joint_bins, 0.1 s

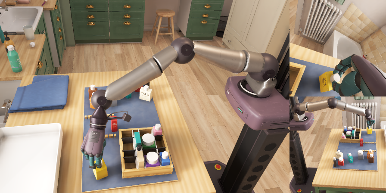R joints 6 79 32 41 5 50 -75, 738 168 97, 0 0 -100, 35 94 0, 16, tips 14 32 123, 24 63 125, 6 63 125, -9 40 58, -21 40 53. Torso joints 810. Base. Camera 707 745 872, -17 -76 -63, -98 17 6

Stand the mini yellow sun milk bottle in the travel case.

132 115 128 146 129 121 133 4 128 128 128 128 128 128 128 128 128 128 128 128 128 128 128 128 128 128 128
